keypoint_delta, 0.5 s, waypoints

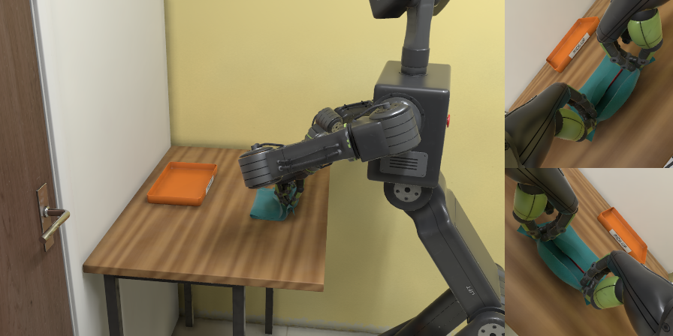R 137 776 1754, 1 100 0, -99 1 -14, 0, tips 15 43 122, 23 54 124, 6 52 123, -10 43 56, -22 42 51. L 114 778 1621, 1 100 -1, 88 -1 -48, 0, tips 16 -42 122, 23 -54 124, 6 -53 124, -10 -43 56, -22 -42 51. Base. Camera 821, 0 38 92, 100 0 0

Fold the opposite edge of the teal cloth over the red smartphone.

R427490511500500499492500497t501508497i499495498m500496498r500500500l500500500 L436495505498500500498500500t501490496i499505498m499504498r500500500l501502501 B500500500
